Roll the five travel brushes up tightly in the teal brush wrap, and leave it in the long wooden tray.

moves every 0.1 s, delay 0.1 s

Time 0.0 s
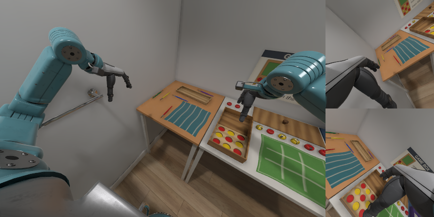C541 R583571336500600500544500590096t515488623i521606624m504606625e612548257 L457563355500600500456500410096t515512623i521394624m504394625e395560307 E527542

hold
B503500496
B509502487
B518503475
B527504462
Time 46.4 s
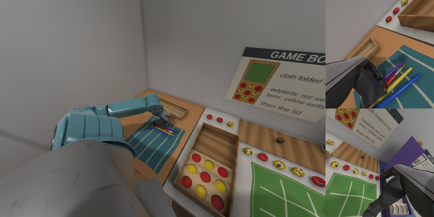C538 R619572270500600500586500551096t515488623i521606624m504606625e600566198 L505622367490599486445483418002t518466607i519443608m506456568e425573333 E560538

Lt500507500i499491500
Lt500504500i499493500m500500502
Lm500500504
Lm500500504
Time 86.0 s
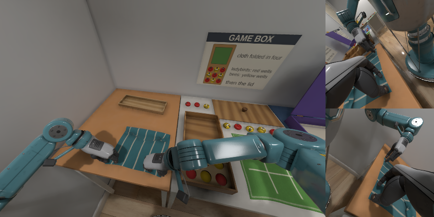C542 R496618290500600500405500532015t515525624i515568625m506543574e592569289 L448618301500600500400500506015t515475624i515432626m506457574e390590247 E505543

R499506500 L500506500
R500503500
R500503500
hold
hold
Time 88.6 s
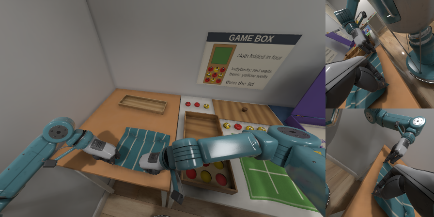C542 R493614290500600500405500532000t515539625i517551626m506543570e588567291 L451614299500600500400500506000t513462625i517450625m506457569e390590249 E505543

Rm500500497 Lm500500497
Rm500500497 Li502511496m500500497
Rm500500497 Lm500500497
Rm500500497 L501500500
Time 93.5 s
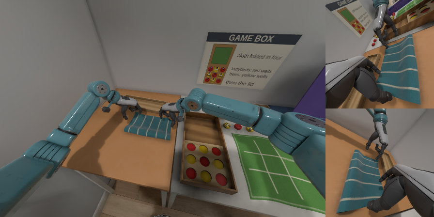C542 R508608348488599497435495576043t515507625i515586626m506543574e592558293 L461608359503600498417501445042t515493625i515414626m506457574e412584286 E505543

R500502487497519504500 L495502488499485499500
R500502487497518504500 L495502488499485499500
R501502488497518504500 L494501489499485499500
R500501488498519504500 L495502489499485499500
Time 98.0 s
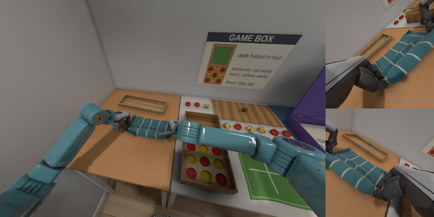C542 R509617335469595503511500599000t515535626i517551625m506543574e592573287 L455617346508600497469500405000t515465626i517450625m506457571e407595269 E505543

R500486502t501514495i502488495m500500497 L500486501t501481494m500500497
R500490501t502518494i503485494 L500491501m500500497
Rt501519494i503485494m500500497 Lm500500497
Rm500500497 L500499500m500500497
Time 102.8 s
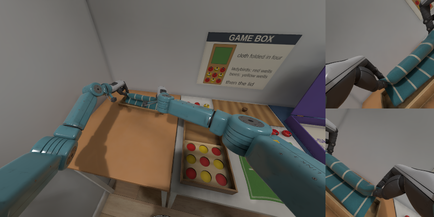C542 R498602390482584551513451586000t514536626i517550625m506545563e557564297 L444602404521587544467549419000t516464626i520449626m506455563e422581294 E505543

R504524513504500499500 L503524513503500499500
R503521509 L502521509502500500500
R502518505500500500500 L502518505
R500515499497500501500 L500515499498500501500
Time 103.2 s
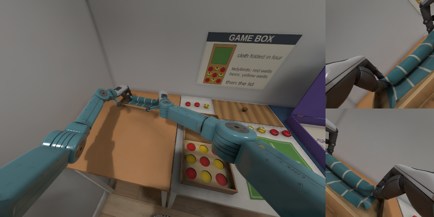C542 R499611395483582554512447584000t514536626i517550625m506545563e550568294 L446611409522585548467553421000t516464626i520449626m506455563e427578298 E505543

R498512494494500502500 L498512494494500502500
R497507491490500503500 L497507491489500503500
R497503490487500503500 L497503490486500504500
R497501489486500503500 L497501490486500504500
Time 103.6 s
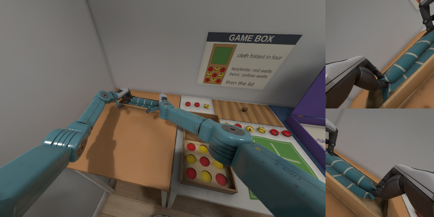C542 R498616392480587545514457589000t514537626i517550625m506545563e551567295 L445616406520590538466543416000t516464626i520449626m506455563e426577298 E505543

R497501489487500504500e506492504 L496502489487500504500
R497501488488500504500e506493504 L496502488488500504500
R497502489489500503500t502517494i502486494e504495503 L497501489489500503500
R498501493492500502500t502513496i502490496 L498501493493500502500
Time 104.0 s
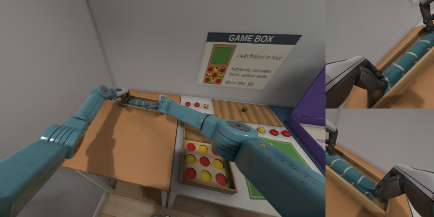C542 R497616387475593529515475596000t515537626i518550625m506545563e553565296 L443616401514597521464525410000t516464626i520449626m506455563e424574299 E505543

Rt501512497i498492497m500500501
Ri494494497m500500502 L499501500499500500500
L500501500
Ri500490496
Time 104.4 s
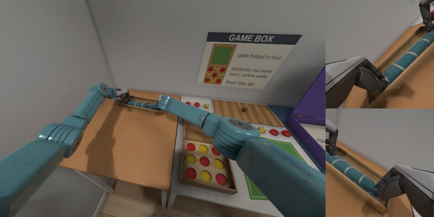C542 R496616385474594524516480597000t509539625i518551626m506545564e553564296 L443616400513598517464520409000t516464626i520449626m506455563e424574300 E505543

hold
Rt507511497i502488496
Rm500500499
R500501500499500500500t506512496 L499501500499500501500
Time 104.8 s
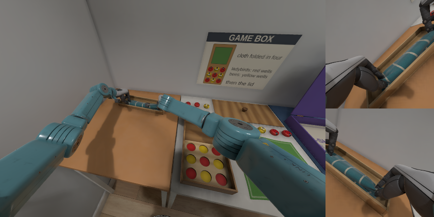C542 R496616385474594524516480597000t510539625i518550625m506545564e553564296 L443616400514598517464520409000t516464626i520449626m506455563e424574300 E505543

R500501498497500501500t506512496i501488495 L499500498496500501500
R499500497495500501500t506513496i501487495m500500499e499493502 L500500497495500501500
R499500497494500501500 L500500497494500502500
R499499498495500501500t506514496 L499500498
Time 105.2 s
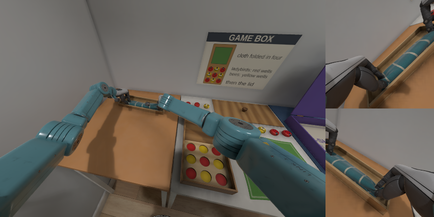C542 R496616384474594519516484597000t510539625i519549625m506545563e553562297 L443616399512599511464515408000t516464626i520450626m506455563e425571301 E505543

L499500499498500501500
Ri500487495
hold
Rt505515495
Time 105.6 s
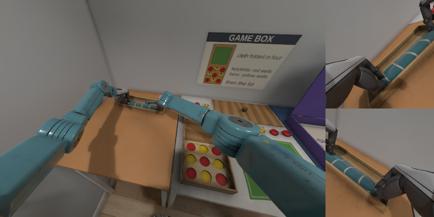C542 R496616384473595516516488598000t511539625i522548625m506545563e552562297 L443616398511599508464512408000t516464626i520450626m506455563e425570301 E505543

hold
Rt505514495
L501500500
Rt505514495
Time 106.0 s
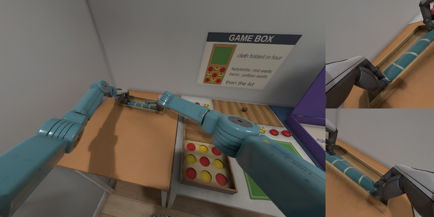C542 R496616384473595516516488598000t512541624i524548625m506545563e552562297 L443616398511599508464512408000t516464626i520450626m506455563e425570301 E505543

Ri496488494
hold
Rt505514495i495488494
hold
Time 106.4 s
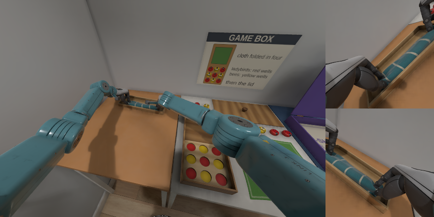C542 R496616384473595516516488598000t511542624i525547624m506545563e552562297 L443616398511599508464512408000t516464626i520450626m506455563e425571301 E505543

L500501501
hold
L500500500
Ri494490495 L500500500t501483494
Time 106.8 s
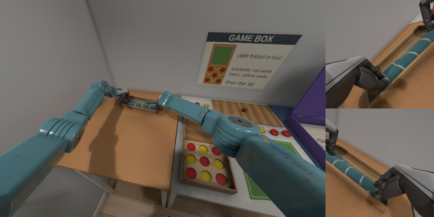C542 R496616384473595516516488598000t511546623i526546624m506545563e552562297 L443616398511599508464512408000t516464626i520450626m506455563e426570302 E505543

R501500501t505503499i493497498m500499503 L500500501t500489496i499510496m500500503
R501500503t505492501i491508501m500498507 L500500503t500498498i498498499m500502507
R502499505t506486502i492515501m500500508 L500499505t499504499i497488500m500501507
R504498505t509486502i495514500m500500506 L499498506t500505499i497487500m500500506
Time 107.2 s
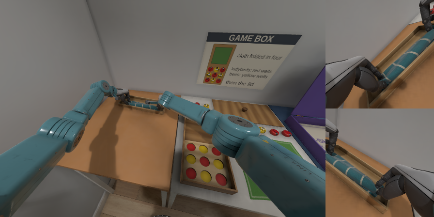C542 R496616385473595516516488598000t509541623i518552625m506543568e551562297 L443616399511599508464512408000t515465625i518448625m506457568e427568303 E505543

R506494502t505491501i497510500m500500505e509495503 L497495505i497489500m500500506
R507490500t501496500i499504500m500500502e514492504 L495490504i498496500m500501503
R505483499t499500500i500500501m500500502 L496484502i499500500m500500502
R502477498i500499500 L498479500i500501500
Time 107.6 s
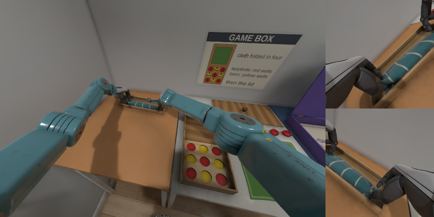C542 R498613385473595516516488598008t516530624i515563625m507544573e555559298 L442613401511599508464512408008t515469624i515436625m506457574e427565304 E505543

R503473496 L499478498
R507472492 L500476495
R513469484 L500470489
R518466476e543485501 L499465483
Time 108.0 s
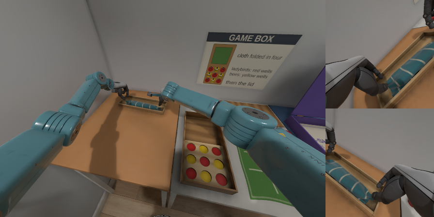C542 R501602383473595516516488598007t515531624i515562625m507543574e565555300 L441603399511599509464512408008t515469624i515437625m506457574e423566302 E505543

R521464472 L500462478
R522465470 L500462476
R523465471 L499463475
R521468474 L499466478
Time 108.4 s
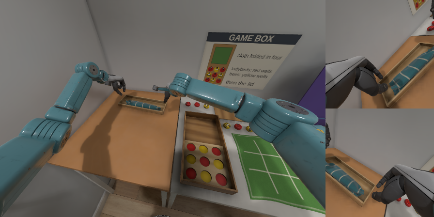C542 R510587371473595517516487598007t515531624i515562625m507543574e582548298 L441587390510599509464512408008t515469624i515437625m506457574e414568298 E505543

R512481483 L500479486
R504494494
hold
hold
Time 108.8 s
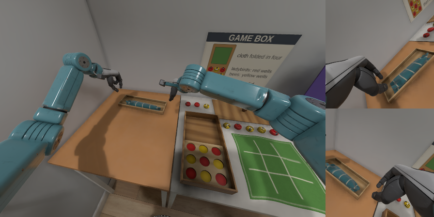C542 R514580365473595516516488598007t515531624i515562625m507543574e587546297 L441580385511599509464512407008t515469624i515437625m506457574e412568298 E505543

hold
hold
hold
hold
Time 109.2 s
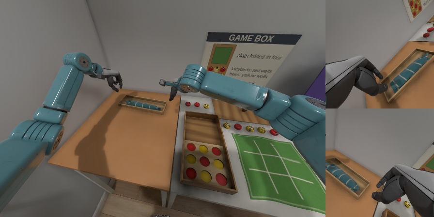C542 R514580365473595516516488598007t515531624i515562625m507543574e587546297 L441580385511599508464512408008t515469624i515437625m506457574e413568298 E505543

hold
hold
hold
hold
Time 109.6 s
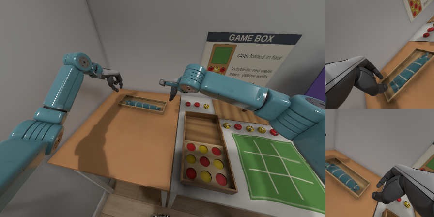C542 R514580365473595516516488598007t515531624i515562625m507543574e587546297 L441580386511599508464512408008t515469624i515437625m506457574e413568298 E505543

done
